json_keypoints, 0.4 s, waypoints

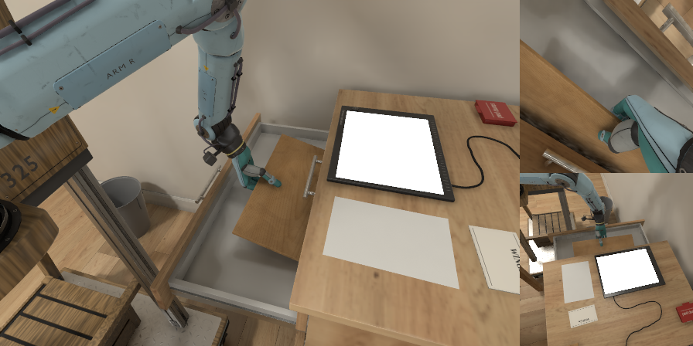R 522 412 730, 96 1 -29, -29 -1 -96, 2, tips 15 39 124, 20 55 125, 4 56 125, -12 56 122, -28 55 110. Camera 672 -172 1290, -24 72 -65, 96 29 -3
{"arm": {"points": [406.9, 410.0, 765.1, 524.7, 411.9, 740.3, 518.4, 411.6, 719.6], "thumb": [14.6, 38.9, 123.5], "index": [19.6, 55.3, 125.1], "middle": [3.5, 55.6, 125.4], "ring": [-12.4, 55.6, 122.5], "little": [-27.8, 54.8, 109.7]}}

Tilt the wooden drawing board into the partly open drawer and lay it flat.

{"arm": {"points": [410.4, 409.1, 765.6, 527.3, 411.2, 736.8, 521.0, 411.1, 717.9], "thumb": [20.3, 76.5, 101.1], "index": [19.8, 33.3, 114.8], "middle": [4.4, 45.4, 120.1], "ring": [-12.2, 49.4, 120.3], "little": [-24.8, 48.8, 107.5]}}
